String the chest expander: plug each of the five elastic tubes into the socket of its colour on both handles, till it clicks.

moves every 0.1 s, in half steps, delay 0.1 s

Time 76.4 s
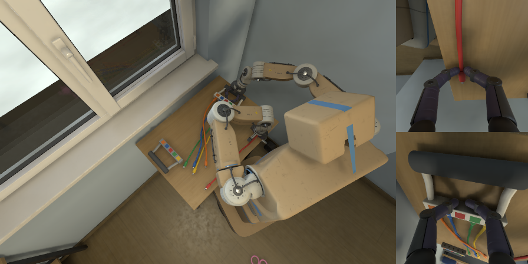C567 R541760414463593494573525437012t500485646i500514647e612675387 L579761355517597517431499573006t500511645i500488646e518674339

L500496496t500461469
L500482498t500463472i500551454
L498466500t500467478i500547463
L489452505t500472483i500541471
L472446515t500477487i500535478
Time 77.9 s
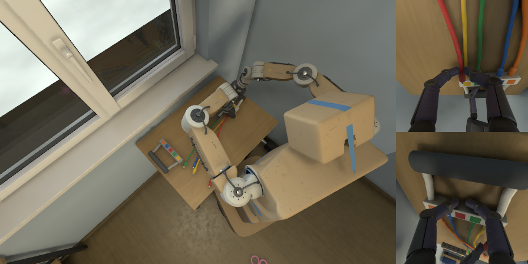C567 R541760414463593495573525437012t500485646i500514647e612675387 L535751384517597517427501568005t500510645i500489646e493667330

L437520546500496502500
L465536530t500476486i500535478
L492536519t500472483i500540472
L508526515t500469479i500544466
L511512507t500473484i500539474
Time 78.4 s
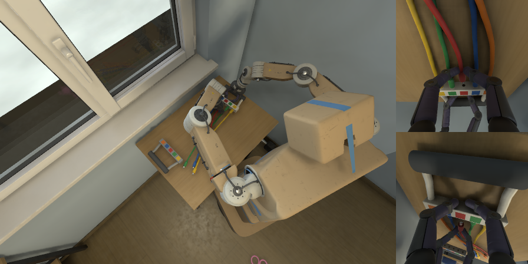C567 R541760414463593495573525437012t500485646i500514647e612675387 L523758394516597517426500567005t500510645i500489646e495671332

Lt500478488i500532481
L502498498502498500500t500480490i500530484
hold
hold
L509496505500502500500i500530483
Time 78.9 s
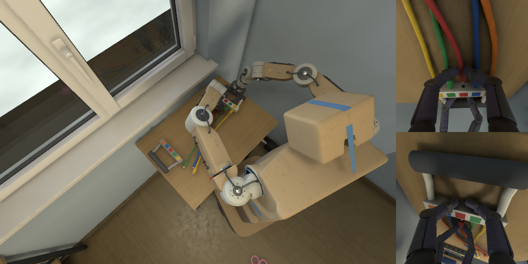C567 R541760414463593495573525437012t500485646i500514647e612675387 L524759395516597518425500566005t500510645i500489646e497673333

L513494511
R502496496 L516496514
R499496494 L516498514
R497496490 L516498514
R494498487 L514498515
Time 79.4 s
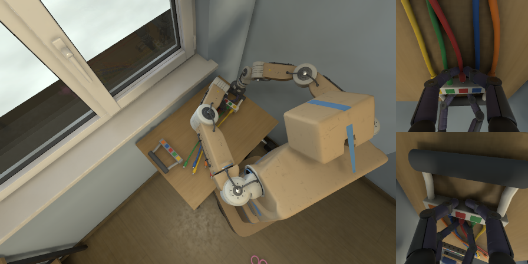C567 R541760414463593495573525437012t500485646i500514647e612675387 L527759399516597518426500567005t500510645i500489646e502673335

R490498481 L516496516t500478488i500533481
R487496477 L518496516t500474485i500538475
R485496474 L522494518t500470481i500543469
R483496472t500500501 L524492517t500467477i500547463
R485496472 L522492514t500464473i500550456
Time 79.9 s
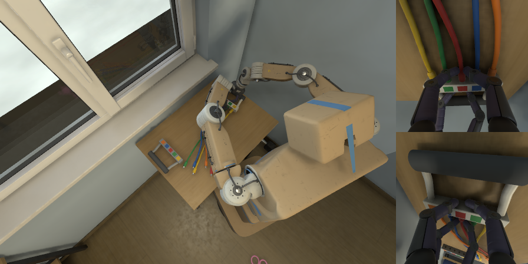C567 R540760414464593497572526436012t500485646i500514646e611675386 L528759402515598516425500566005t500510645i500488646e508674337

Lt500461469i500553450
R484498470494494503500i500501500
hold
hold
R496500480t500497500i500503500 L508496499t500462470i500552451
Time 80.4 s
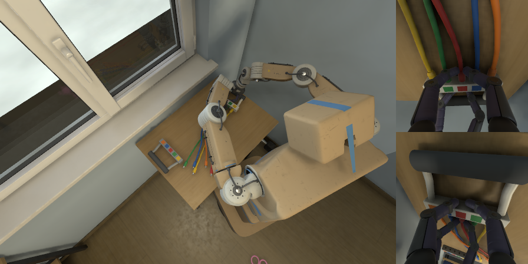C567 R540760415465594497573526436012t500486646i500514646e611675386 L529759402514598516425500566005t500509645i500488646e510675338

R505496491 L499496490t500470480i500544467
R505480495t500497501i500504501 L494496487t500489494i500520490
R505458495t500498501 L495494489t500505501i500498500
R509432487t500499500i500501500 L497482490t500507501i500495501
R513420476t500501500i500499500 L499466494t500506501i500494501
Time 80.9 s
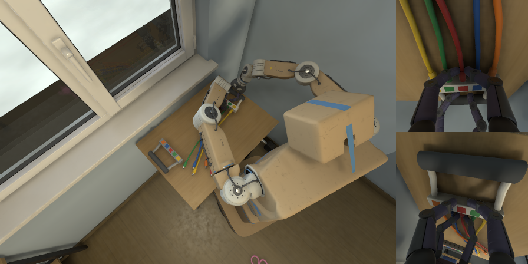C567 R541754414464593494574525437019t500482647i500517647e613672387 L528759400516597518426500567008t500513645i500488646e505674336

R516436466 L501444494
R518468464t500501500 L502430496t500501500i500498500
R513488474 L500438496
L500458496t500499500i500501500
L500480496
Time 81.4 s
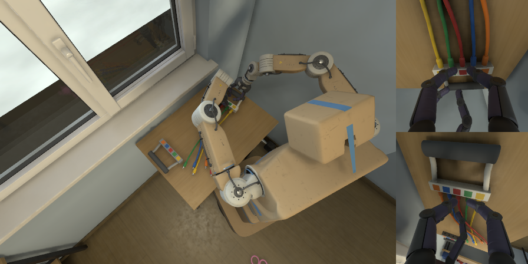C567 R544744407463593495574525437017t500483647i500516647e620662390 L528745400516597518426500567017t500517646i500484646e504666335

hold
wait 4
L501498494
hold
hold
hold
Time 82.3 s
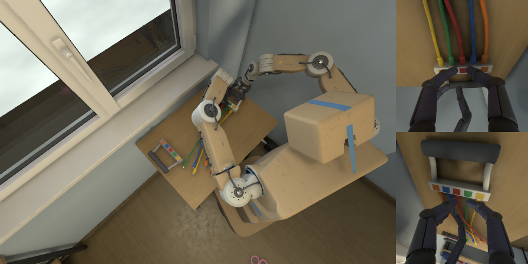C567 R544744407464593494574525437017t500483647i500516647e620662390 L528744400516597518426500567016t500516646i500484647e504665335

B500500504
B500502514
B500504529
B500506544
B500507556
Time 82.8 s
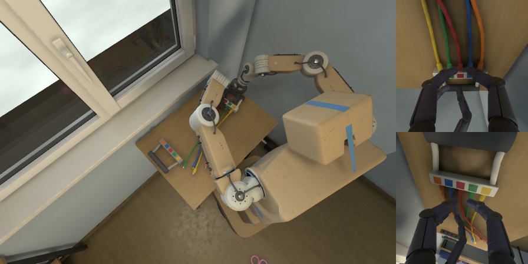C567 R536744404464593492577525441017t500483647i500516647e615662390 L521744396515597519422500562016t500516646i500484647e501665330

B500508566
B501509570
B501509572
B500509569
B500508565
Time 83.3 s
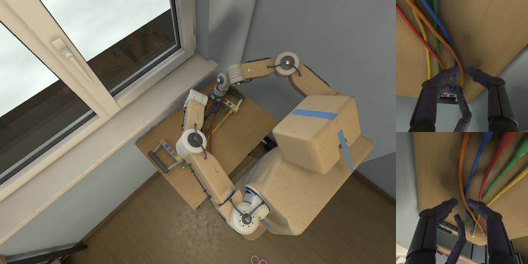C567 R506744384467593483589525462017t500483647i500516647e587662391 L492744372510597522409500541016t500516646i500484647e490665306

B500507555
B500506543
B500504528
B500502513
B502500512
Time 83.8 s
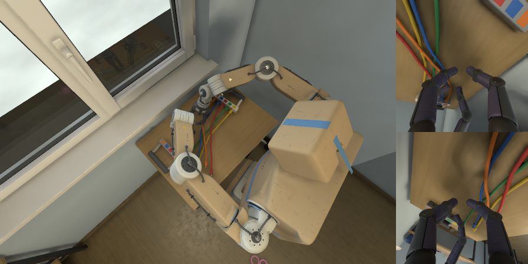C567 R489744367470593479594525477017t500483647i500516647e566662386 L478744353506597523403500526016t500516646i500484647e486665285

B506500524
L502498498 B510500542
B514501555
B515502563
B516502567
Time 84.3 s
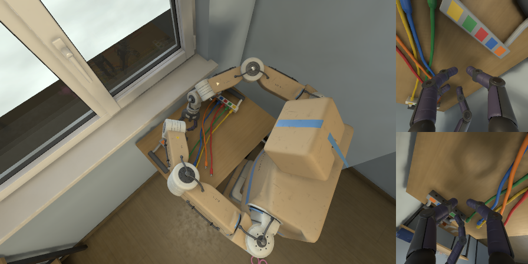C567 R475744356473593474596525490017t500483647i500516647e551662385 L466744341503597524401500513016t500516646i500484647e484665275

B515501563
B513501553
B509501539
B505501521
hold
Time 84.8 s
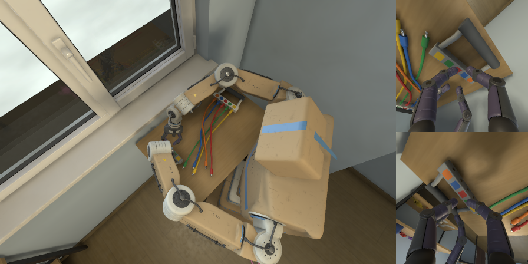C567 R458744336479593470597525509017t500483647i500516647e525662379 L452744320499597524400500494016t500516646i500484647e482664257

hold
hold
hold
hold
hold
R506498497500502500500 L504498498500502500500
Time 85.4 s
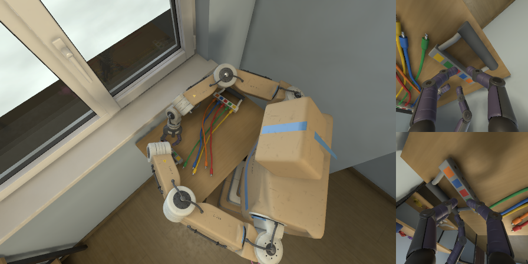C567 R458744336479593470596525509017t500483647i500516647e524662378 L452744319498597524400500493016t500516646i500484647e482665256

R513500492500508498500 L504500500502510502500
R526504483501518494500 L506504499506522503500
R549514468501534490500 L510508499511540505500
R569520454500546486500 L510512501513556505500
R579524449500554482500 L510514503515562504500
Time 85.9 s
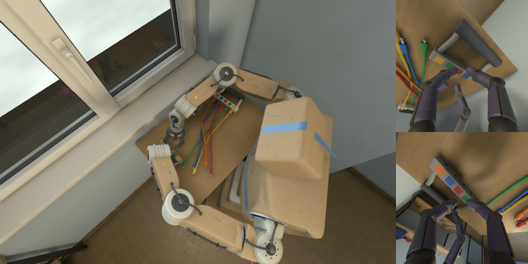C567 R463746333479594473598521495016t500483647i500516647e524662379 L453745320501596528401498510016t500516646i500484647e480665254

R579524449502554482500 L511516505515564506500
R558516463500540486500 L510516503515562506500
R539510475501526490500 L510514503515560506500
R519504488499514494500 L508510503513548505500
R507498495500504498500 L508506501508532503500
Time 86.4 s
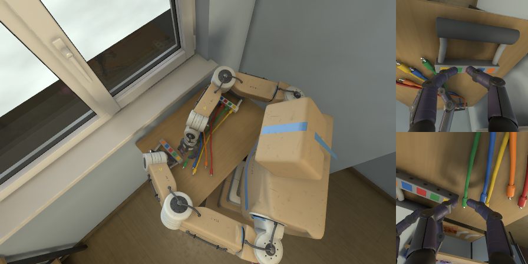C567 R479751322482597482590509458017t500483647i500516647e522665376 L455750321515592536422488562016t500516646i500484647e479668252

L506502501504516502500
R502496500
hold
hold
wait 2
R502498500
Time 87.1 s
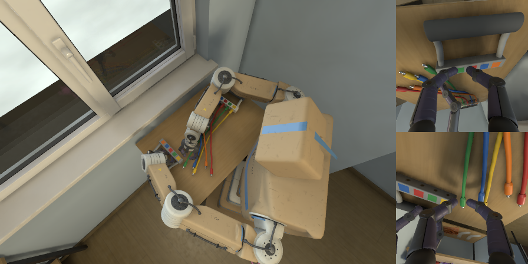C567 R480751321482597482589508456017t500483647i500516647e522665376 L456751322519591537432485572016t500516646i500484647e479669253

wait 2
R502510502502502496500
R502522502503502494500
R502530504505504491500
R502534504505504489500
R502530504505502489500
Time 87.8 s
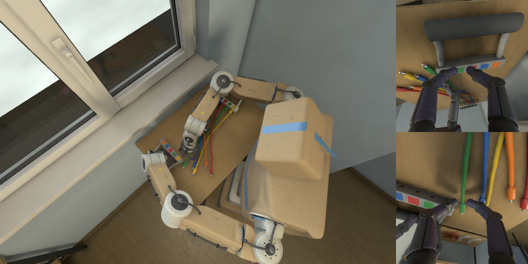C567 R480756322486598484589505455017t500483647i500516647e521668373 L456751322519591537432485572016t500516646i500484647e479669253

R504526504503502492500
R502512502502502496500
hold
hold
Rt500506500i500495500
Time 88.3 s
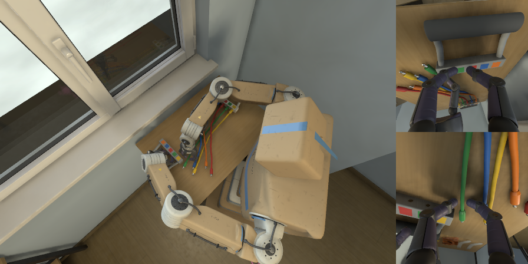C567 R480761322492599487588500453016t500484646i500516647e520671369 L456751322519591537432485572016t500516646i500484647e479669253

hold
R504500500t500506500i500495500
Rt500506500i500495500
Rt500506500i500494500
Rt500507499
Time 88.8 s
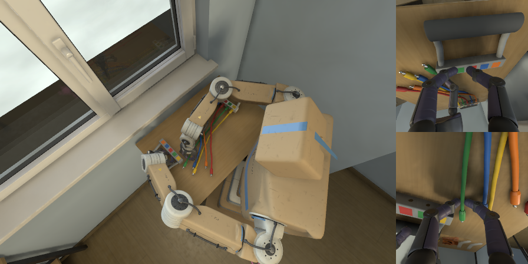C567 R480761322492599487588501453006t500490647i500512647e520671369 L456751322519591537432485572016t500516646i500484647e479669253

Rt500504499i500497499
Rt500521489i500472485
Rt500535476i500453464
Rt500544463i500443443
R504500500
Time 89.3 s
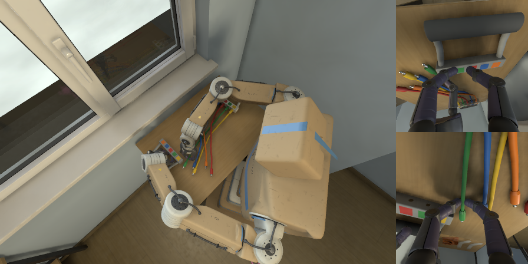C567 R480761322492599487588501453004t500491647i500512648e520671369 L456751322519591537432485572016t500516646i500484647e479669253

R506484499
R510468499
R524472497
R536490494t500540469i500446452
R530512495t500536475i500451461e501504506
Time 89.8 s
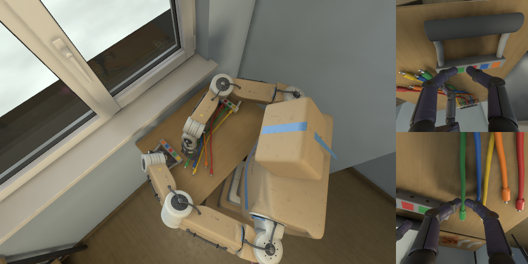C567 R483757322492599487588501453004t500491647i500512647e521669370 L456751322519591537432485572016t500516646i500484647e479669253

R518524498t500531481i500456470
R508518499t500526485i500463478
Rt500525486i500465479
Rt500527484i500462476
Rt500531480i500457470
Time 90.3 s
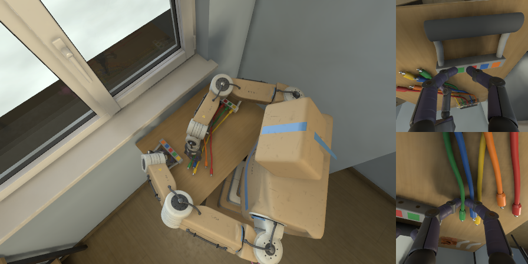C567 R486760321492599486588500453005t500491647i500512648e521670371 L456751322519591537432485572016t500516646i500484647e479669253

Rt500532479i500455468
R502500502502500500500t500524486i500464478
R504498502t500507494i500485492
R504482498496500502500t500494499i500502499
R502464496491498505500t500493499i500505499
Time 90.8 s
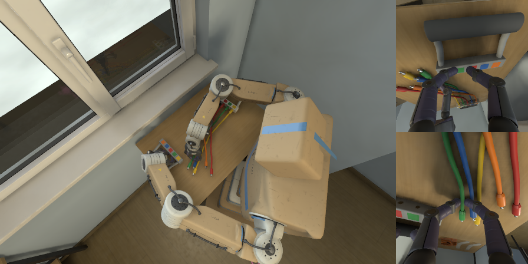C567 R486760321493599487588500453005t500489646i500511647e521670371 L456751322519591537432485572016t500516646i500484647e479669253

R502454496489498505500t500493500i500507500 L504498500
R502456496491498505500t500496500i500505500
R502472498494500503500t500499500i500502500
Rt500501500
Ri500499500
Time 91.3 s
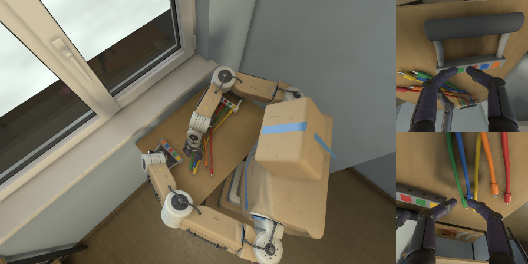C567 R486752320489597479589500454018t500482646i500517646e522666377 L456751322519591537432485572016t500516646i500484647e479669253

hold
R502498498500498500500 Li500501500
R499504494500488500500 L502508500500502502500t500495498i500508497
R495510489500476500500 L500520500t500499500i500501500
R488518481500462500500 L500528500t500493497i500510496
R485526478500454502500 L500530500t500502501i500498501
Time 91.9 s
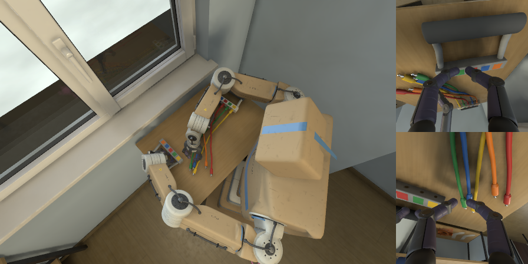C567 R485753319491597478593500462016t500483646i500516646e522667375 L455753322519591537433485572009t500514645i500488645e479671254

R490528485500466502500 L502526500t500501501i500497501
R497526492500484500500 L502522500t500503502
R510520497 L504512500
R520516498
R518510498
